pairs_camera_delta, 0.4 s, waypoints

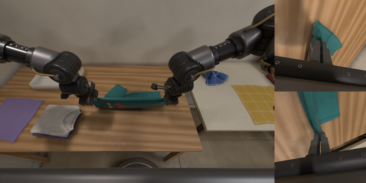R 158 37 614, 0 30 95, 0 -95 30, 5. L -234 38 612, 0 30 95, -1 -95 30, 4. Base. Head 0 52. Camera 647, 0 -61 -79

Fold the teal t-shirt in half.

R: position x=+0 y=+59 z=+5 rotation rx=+0.0 ry=+0.1 rz=-0.1 grip=+2 | L: position x=+0 y=+59 z=+5 rotation rx=-0.1 ry=+0.0 rz=+0.1 grip=-2 | base forward=+0 left=+0 turn_left=+0.0 | head pan=-0.1 tilt=+0.0
